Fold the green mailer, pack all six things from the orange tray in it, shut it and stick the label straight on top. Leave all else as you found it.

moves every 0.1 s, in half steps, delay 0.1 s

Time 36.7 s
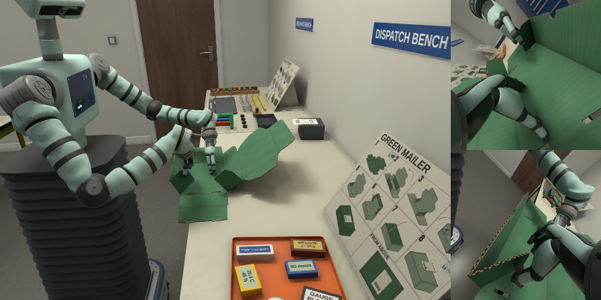C525 R458635500499600500513500599029t513511590i513568592m505537562e406607429 L477646531506600495488505599081t513513601i518411604m503410605e412601593

R502496496
R511482479500504500500
R523466457502508499500 Lm503500501
R518448435504508499500
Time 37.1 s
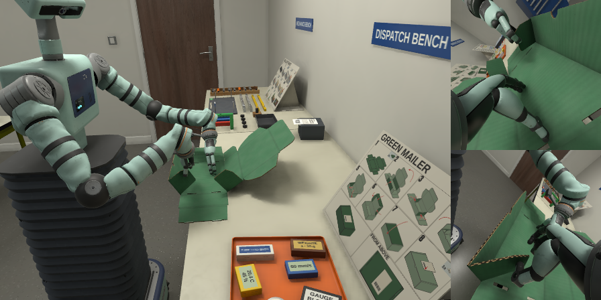C525 R460632496500600500515500599028t513512590i513568592m505537562e406606427 L477646531506600495488506599081t513513601i518411604m503410606e412601593

R506440420508504501500t500499500
R499468404517506502500e461490439
R500504392524508504500e435510449 Lt498501499
R498524386528510504500e430514458
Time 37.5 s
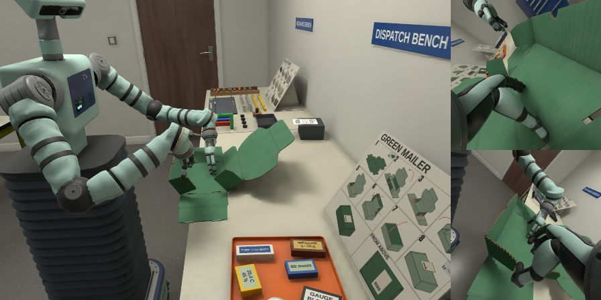C525 R461624478499600510520491597028t513512590i513568592m505537562e402602415 L477646531506600495488506599081t513513601i518411604m503410605e412601593

R498532386530510502500e434510467
R498542390528510504500e447510480
R498552403525508503500e465510494
R498572436517506502500e480516510 Lm504500500
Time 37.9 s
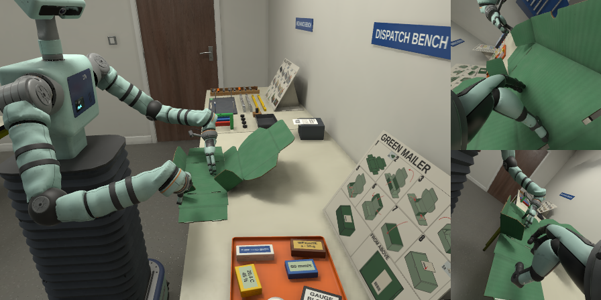C525 R461632454498595532528470591028t513511590i513568592m505537562e388604408 L477646531507600495487506599081t512512601i518411604m503410605e412602593

R500584470507504502500e494522525
R500576497
R499558516 Lm504499501
R499532531 Lt499501500
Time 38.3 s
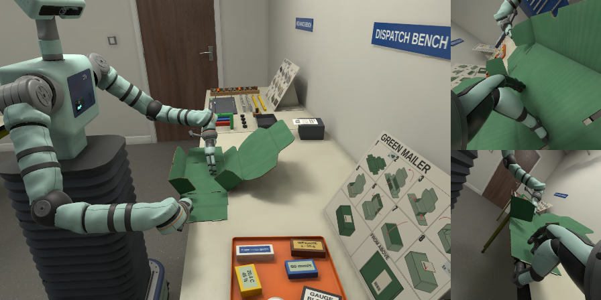C525 R461649449498592538530464589028t513511590i513568592m505537562e386608412 L477646531506600496487505599081t513513600i518411604m504411604e412602593

R498504540
R498480530493500501500 Lm504499502
R499458516487500500500
R503442513484500499500
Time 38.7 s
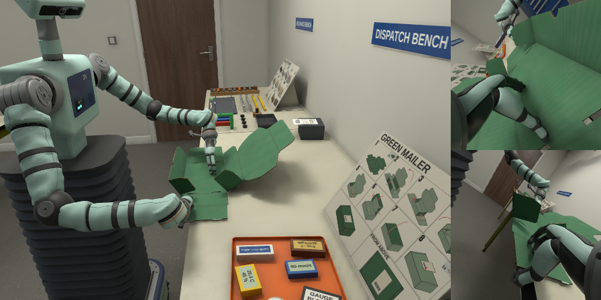C525 R461648455498594534530468590028t513511590i513568592m505537562e386610414 L477646531506600496487505599081t513513601i518411604m504410605e412601593

R506436518482500499500
R512428529479500499500
R516422541474500500500
R518426552474500500500e555468496 Lm503499501
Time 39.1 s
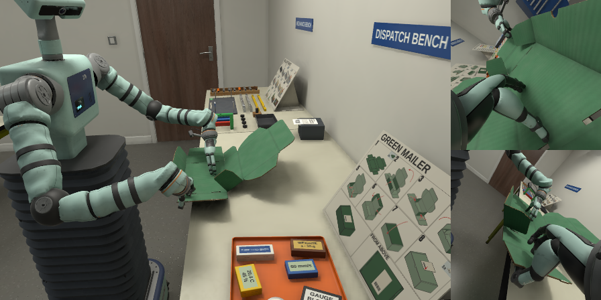C525 R462634459499598519530482594029t513511590i513568592m505537562e388605409 L477646531506600495487505599081t513513601i518411604m504411605e412602593

R515432562474498500500e562470508
R517442571480498500500
R516450576487500500500
R514460580494500499500
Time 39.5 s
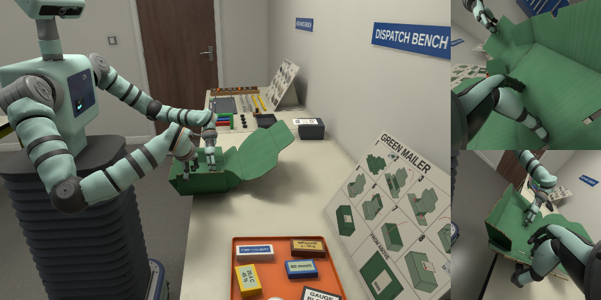C525 R466621472500600502529499596029t513511590i513568592m505537562e402598410 L477646531506600495487505599081t513513601i518411604m504410605e412601593

R514470583
R512482584e543500555
R508492585e535506559
R502504577e525510552
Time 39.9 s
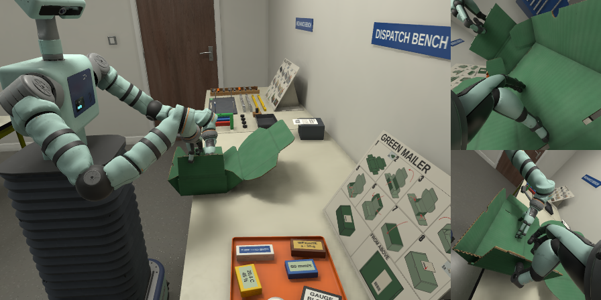C525 R468615490500600500529500596029t513511590i513568592m505537562e413596420 L477646531506600495487505599081t513513601i518411604m504410605e412601593

R498512560e513512543
R498508534 Lt498501499
hold
hold
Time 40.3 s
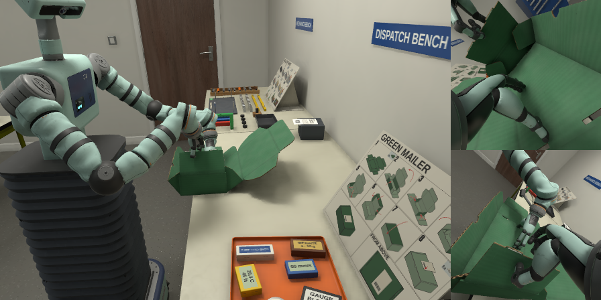C525 R468617501500600500529500596029t513511590i513568592m505537562e416598428 L477646531506600495488505599081t513513601i518411604m504410605e412601593

hold
R502486476t501495504i500505504
R505470454500502500500t502488510i500511510
R515452441500506500500t500483513i500516513
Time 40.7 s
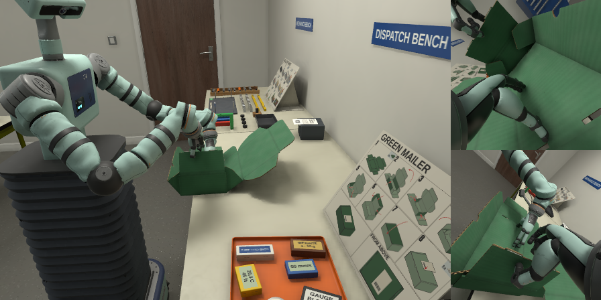C525 R469615497500600500530500596032t513509592i513570594m505537562e416597427 L477646532506600495487506599081t513512601i518411604m504410605e412601593

R526442442500508500500t496483508i500516508
R531466491499496498500t499489502
R532502548498480497500t501496500e537496555 L495516504m503499502
R528526582498472497500t502498500e536508579 L495492504
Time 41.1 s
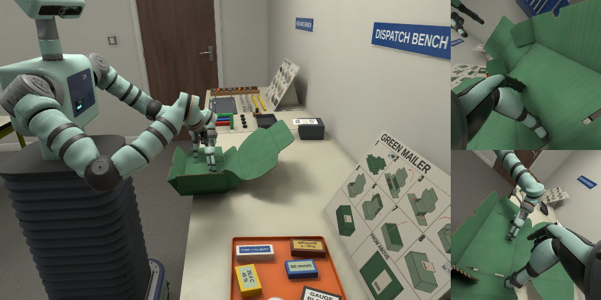C525 R474607491501600500528500596059t512490603i513588604m505537562e419590422 L477646531506600495487505599081t512512601i518411604m503410605e412601593

R520540591498470494500e528510585 L496464508
R512556581498472494500 L499430521504492502500t500500501m501501500
R503574563498478494500 L497416542501478502500t501498503m498501499e497478545
R497588535499488496500 L500440568500464503500t502497503e482488555
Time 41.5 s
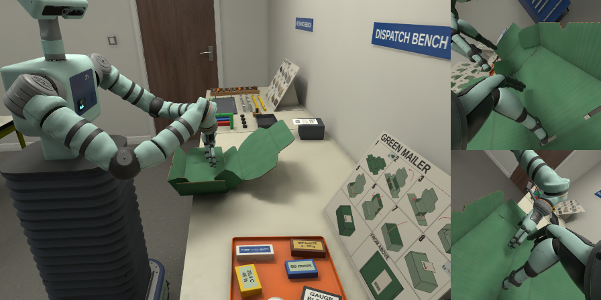C525 R479619509503600499508501600060t513489603i513587604m505537562e425592439 L478637535505600498483503598081t511513601i518411604m506409607e413599597

R495594514 L504470593501452504500e466496561
R497582502 L508486605501446504500m499500499
R499562498 L509492607499444506500
R499534498 L509494607499444506500
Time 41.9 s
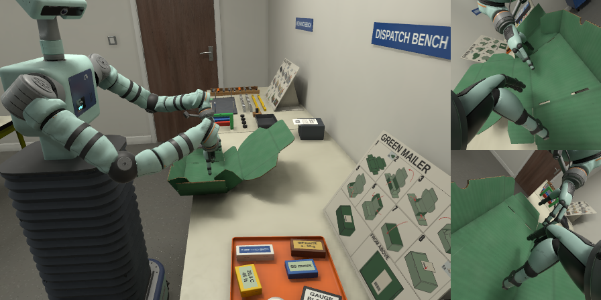C525 R479637512504600499504501600060t513489603i513587604m505537562e421599446 L479630556503600499448502586081t513510603i518411604m504410606e406598611

L510494601501444504500
L519504587495442506500
L533518566489440509500e492510496
L550534532481440512500e513520467
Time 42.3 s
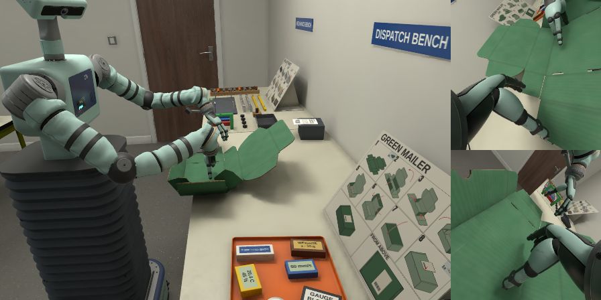C525 R479640512505600499504501600060t513489603i513587604m505537562e420600447 L483631577499600496417501555081t513510603i518411604m504410605e398596620

L560546502477444513500
L554544488479452512500
L543534487482464509500
L524518489490480503500
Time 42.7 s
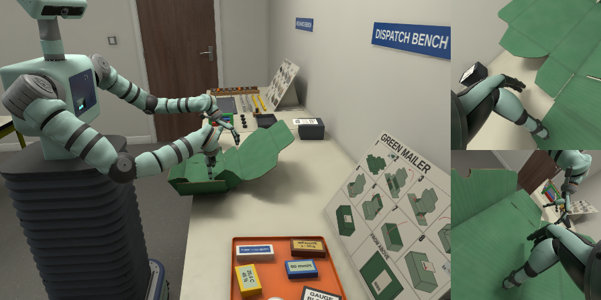C525 R479640512505600499504501600060t513489603i513587604m505537562e420600447 L494640578494597478402498519081t513510603i518411604m504410605e402599612

hold
hold
hold
hold
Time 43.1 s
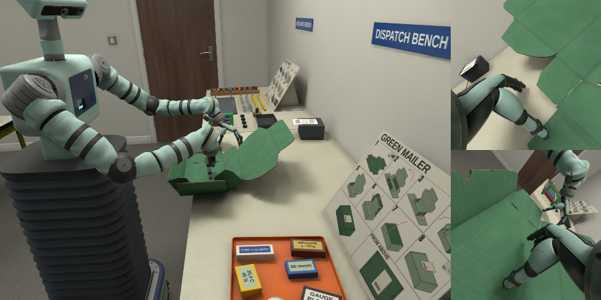C525 R479640512505600499504501600060t513489603i513587604m505537562e420600447 L496642577494597475401498514081t513510603i518411604m504410605e404600609

Lm500503500
Li498500500m500517498
Li497500500m500540486
Li496500500m501548466
Li497501500m502536461
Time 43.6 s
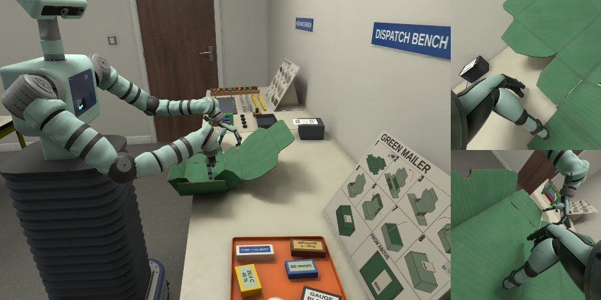C525 R479640512505600499504501600060t513489603i513587604m505537562e420600447 L497642577495597475401498514074t513510603i516410604m503438599e404600609

Lm501516470
hold
hold
Lm500500499
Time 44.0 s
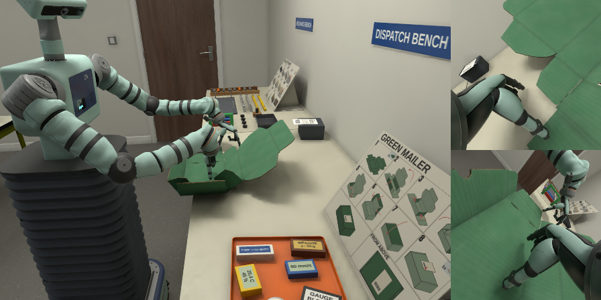C525 R479640512505600499504501600060t513489603i513587604m505537562e420600447 L497642577494597475401498514060t513510603i513411604m505464563e404600609

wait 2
R496514498 L496502498t500498501i500507501
R494528499 L496508498t500492501i500513495
R496530498 L496510498t500490498i500516489
R496524498 L496508498t500488494i500513487
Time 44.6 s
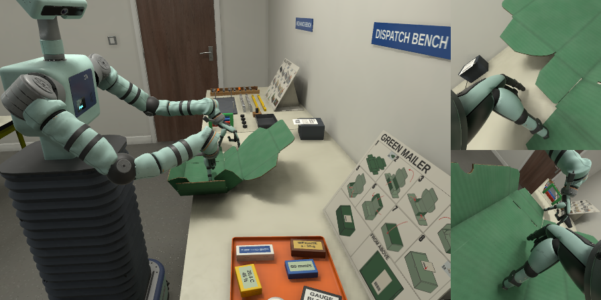C525 R479643512505600499504501600060t513489603i513587604m505537562e419601447 L496643577495597475401498514055t513509604i513419604m505464563e404601608

R496520498 L496508498i499503494
R496520498 L496510498i499503496
R499520498i501501500 L497512500t501500491
Rt501502501i502502500 L499512496t499498487i500503498
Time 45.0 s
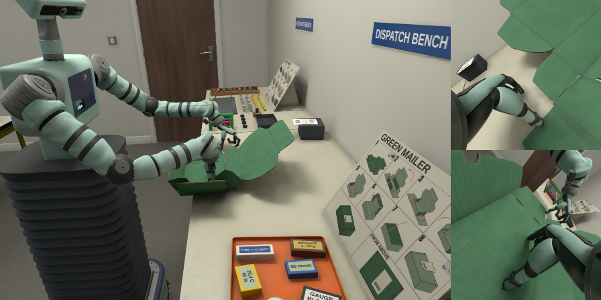C525 R478646512505600500504500600061t512488603i512588604m505537562e418602448 L496645577495597475401498514035t513494605i513430593m505464563e404601608

R500520497 L501506472
L501496449500502500500t500497494
L488476451503512498500t500496497
Rt501503501i502502499 L472458464507526492500t500497500i500503499m500500499
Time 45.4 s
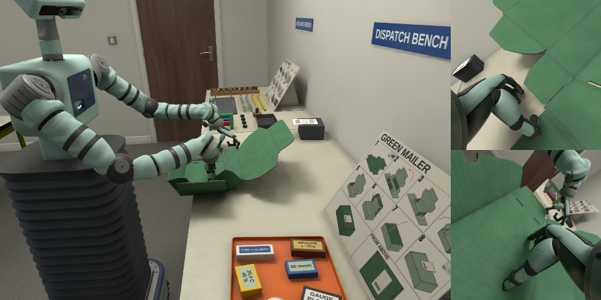C525 R478646512505600500504500600062t513488603i512588604m505537562e418602448 L495647571494597475401498514031t513492592i513433591m505464563e404602605

L464448473511540489500t500499500i500499500m501500500
Ri502503499 L461442469513552487500t500498500i500503499m500500499
Rt500504501 L468452452514558489500t500500499i500499500m500499501
L480462442515562491500
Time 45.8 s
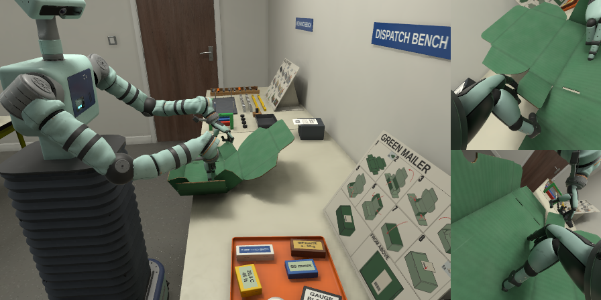C525 R479646513505600500504500600062t513487603i512587604m505537562e418602448 L488637565497599484409504540028t513489591i513433591m506464562e402601610

R498520497t500505502i502504499 L497476434514564492500
L516492432512562493500
L534510436510558497500
Rt501505501 L545524447509554498500
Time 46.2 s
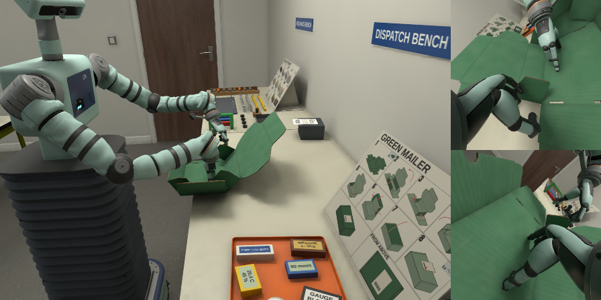C525 R478646512505600500504500600062t513489603i512589604m505537562e418602448 L487632551499600496437503578029t513489591i513432591m505463562e411596606

L545530460503546498500
L536528475502534499500
Ri502502499 L507498499502504499500
L476464521502474499500
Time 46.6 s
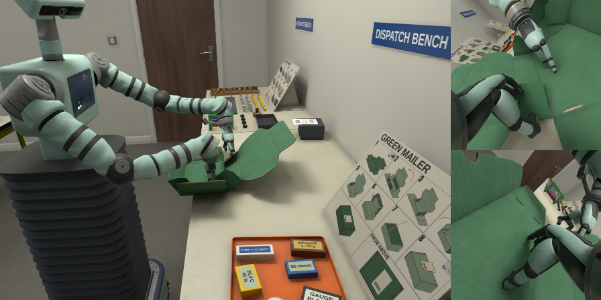C525 R479646512505600499504501600062t513489603i513590603m505537562e418602448 L496638542499600500467500594029t513489591i513432591m505463562e423590589

Rt500505501i502501500 L457444533499472498500
L450436534497482500500
Ri502500501 L442442530498490501500e462504562
Rt500505500 L430456524i500501500
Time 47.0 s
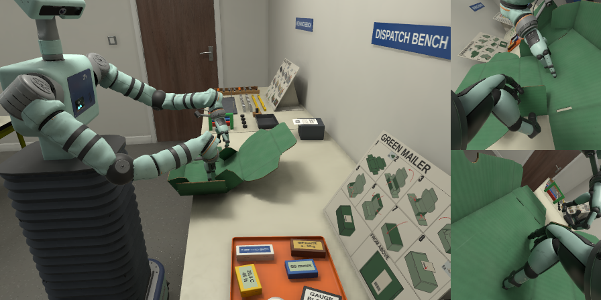C525 R479646512505600499504501600062t513489603i513591603m505537562e418602448 L488628548501600500453501588029t513489591i513432591m505463562e416592603

Ri502499500 L419478517500498503500
Ri502499501 L413496512500496503500
Ri502498501 L412506507500496503500
L411508506500496503500e440518536
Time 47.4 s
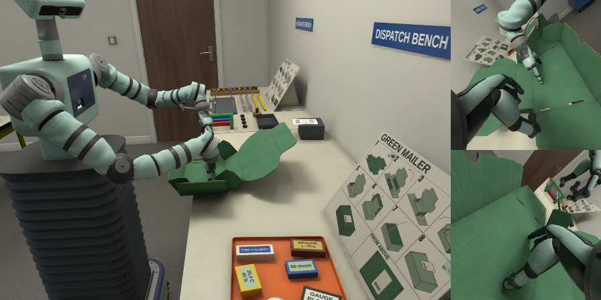C525 R479646512505600499504501600062t513489602i513591603m505537562e419602448 L471622551501600500450500587029t513489591i513433591m505463562e405594615

Ri502497501 L408506505500496503500
L409506507500496503500
Ri502496502 L412514507500496503500
L418526505e432518520
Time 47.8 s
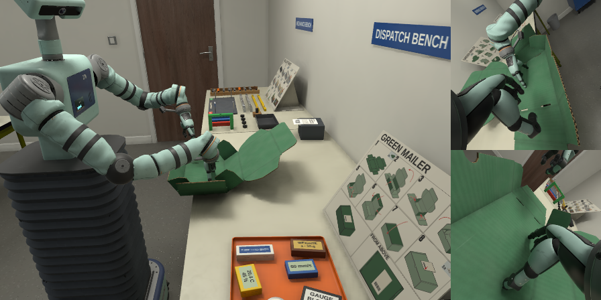C525 R479646512505600499504501600062t513489602i513591603m505537562e419601448 L452624552501600500448500585029t513489591i513433591m505463562e392597623

Ri502495502 L447550503498498501500
L484568502
Ri502495502 L520554500501502502500
L546524497501508502500
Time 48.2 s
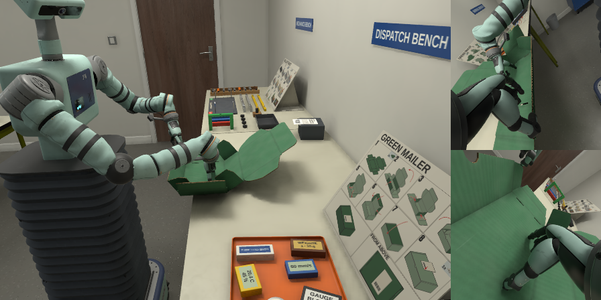C525 R478646512505600499505501600062t512489602i513591603m505537562e418602448 L440634553500600499446501584029t513489591i513433591m505463562e379602624

Ri502494502 L563494487500518500500
L568476470500526500500t500499500
Ri502494502 L553474444500530500500e580492456
Ri502493502 L528482425500532500500e567500446
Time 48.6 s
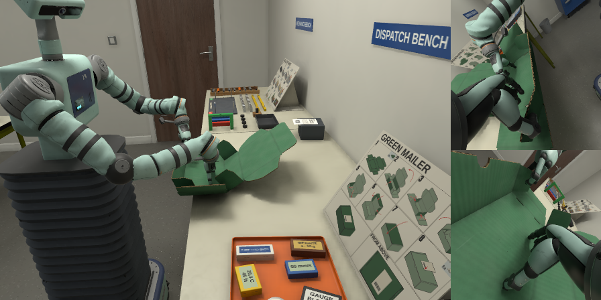C525 R478646512505600499504501600063t513488602i513591603m505537562e418602448 L452635550499600500457500590029t513490591i513433591m505463562e391601619

L493494422500530500500
L463504430500526500500
Ri502492502 L450514448499522498500
Ri502490503 L453516465499518498500
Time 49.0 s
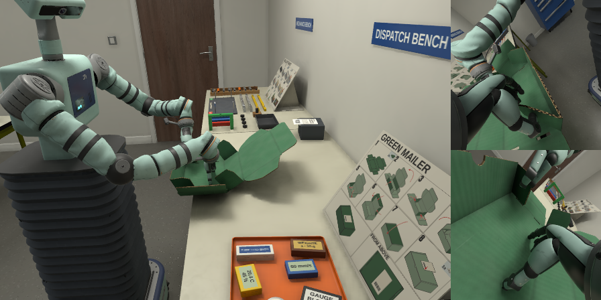C525 R479646512505600499504501600063t513488602i513591603m505537562e418602448 L452634533499600500479500598029t513489591i513433591m505463562e402602609

Ri502488503 L471510482t501499499
Ri502486504 L491504495
Ri502485504
Ri502483504
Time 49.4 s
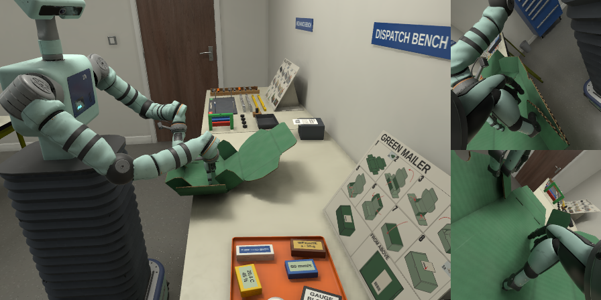C525 R479646512505600499504500600063t513488602i513590603m505537562e418602448 L445637528500600500487500599028t513488590i513433591m505463562e400604608

Rt500507502i502484504 Lt500501500
hold
L501498502
hold
Lt500501500
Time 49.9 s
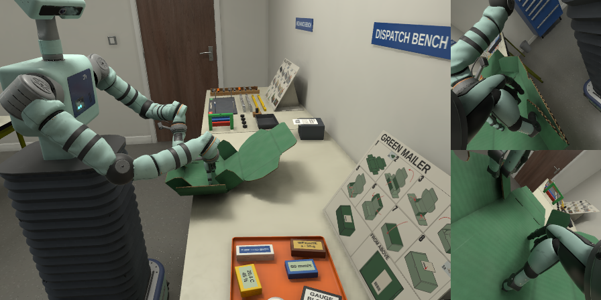C525 R479646513505600500504499600063t513487602i513589604m505537562e418602448 L445637529500600500487500599028t513488590i513433591m505463562e400604608

Rt500509502
Rt500508502
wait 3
Rt499507501 L519484515500494500500
L537466532500486500500
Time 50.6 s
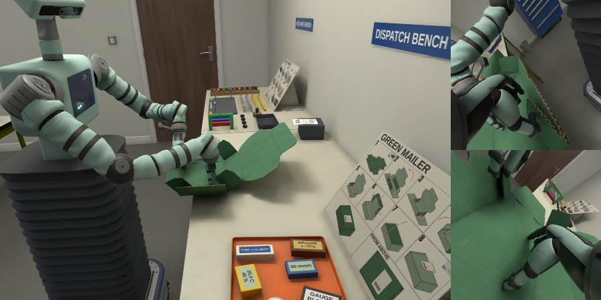C525 R479646513505600500505500600063t513487602i513589604m505537562e418602448 L446636529500600500486500599028t513489590i513433591m505463562e400604608

L530444548498488501500e507470532
L513432563497492500500e495464549
L506454584490492500500e466474561
L507486601481492502500e438490561
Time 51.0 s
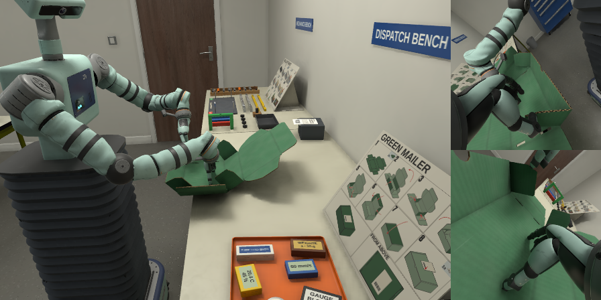C525 R479646513505600500505500600063t513488602i513589604m505537562e418602448 L451624541501600498478502597029t513489590i513433591m505463562e401598615

Rt499507502 L509510609477490503500e424502552
L510524608474488502500
L510528608474486502500
L509530607476486501500
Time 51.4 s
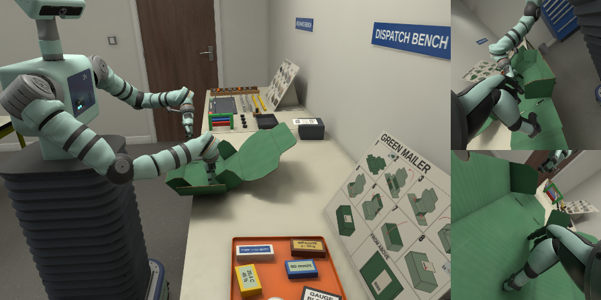C525 R478646513505600500505499600063t512487602i513588604m505537562e418602448 L453627564500598479470520593029t513489590i513433591m505463562e386597626

Rt500507501 L509542597478488502500
Ri502486503 L508558585481490502500
L506572554488494501500
Rt500507501 L503578520496498501500
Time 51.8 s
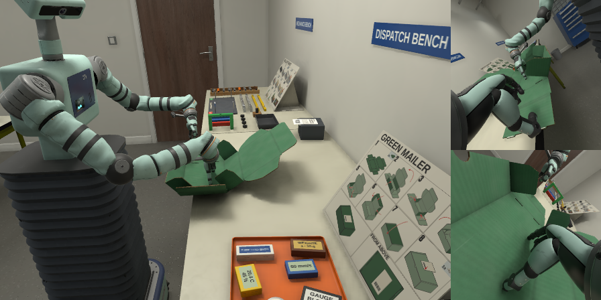C525 R478646513505600500505500600062t512488602i513588604m505537562e418602448 L454637584502593463462534586029t513489590i513433591m505463562e376599628

L502570496
L501554482
Rt500507502 L501528469
L502504463
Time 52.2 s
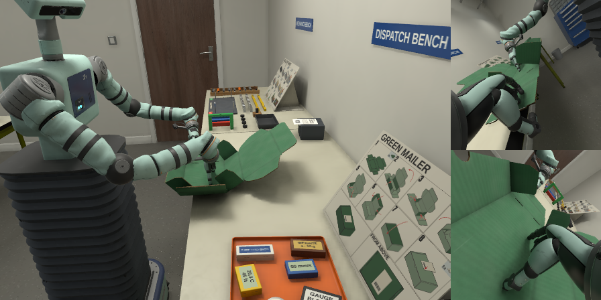C525 R479646513505600500504500600062t512488602i513589604m505537562e418602448 L454651583501593462462536585028t513489590i513433591m505463562e377605622

L502480470507498499500i500499501
Rt500506500 L502458483513500500500
Rt500506500 L505444486516500501500e506478521
L509434483518500501500e514472522
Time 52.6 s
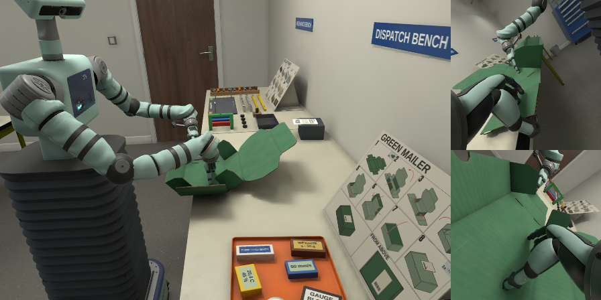C525 R478646513505600500504500600062t512488602i513588604m505537562e418602448 L455645578502595469462530587029t513489590i513432592m505463562e377604623

Rt500507501 L515426473522500503500e531464524
L519424463525500503500
Rt501507502 L522426450527500502500t500499500
L524432439526500500500
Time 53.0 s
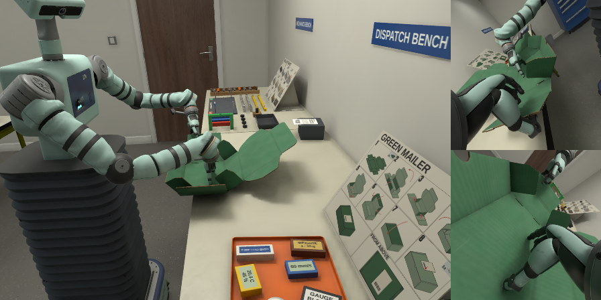C525 R478646513505600500504500600061t512488602i513588604m505537562e418602448 L458630572500599486461513591029t513489591i513432592m505463562e383597628

L523442432520502500500t499499500
L524450426514502502500
Ri503486503 L523460422
L522470417e556500452
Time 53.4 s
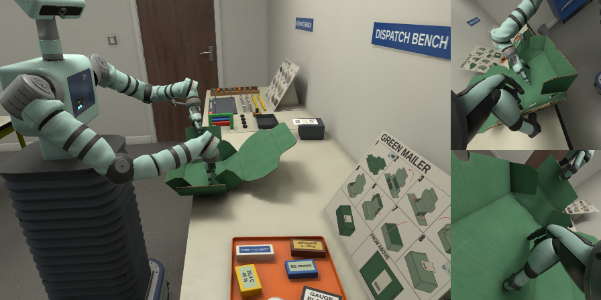C525 R479646513505600500504500600062t512488602i513588604m505537562e418602448 L463618557500600500462500592029t513489591i513432592m505463562e399589625

L517482414e548508445
L515492415e543508444
L510504424e532512450
Rt501506501 L504512439
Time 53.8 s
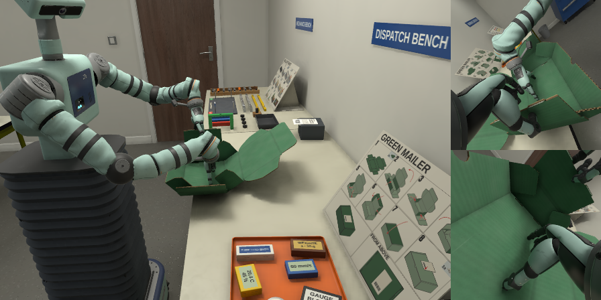C525 R479646513505600500505500600061t513488602i513588604m505537562e418602449 L467616539499600500462500592029t513489591i513432592m505463562e411589613

L502508466
L501502489
hold
Lt501500499
